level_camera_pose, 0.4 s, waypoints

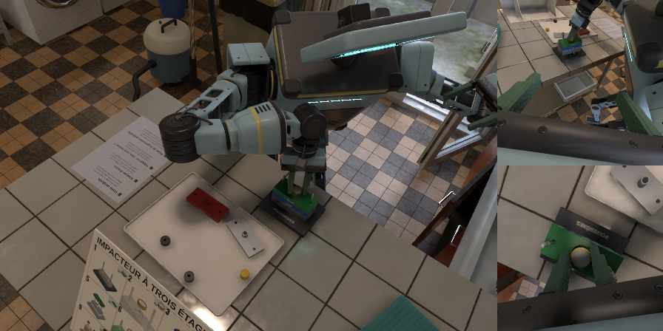R 188 844 595, -1 95 -31, -100 0 1, 29. L 608 664 744, -87 45 -19, -20 3 98, 110. Base. Camera 950, 5 78 62, 100 -6 0
R547711399499595469400500501029 L652666436413545481480503598110 B500500500

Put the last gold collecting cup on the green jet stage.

R547713399499595468400500502022
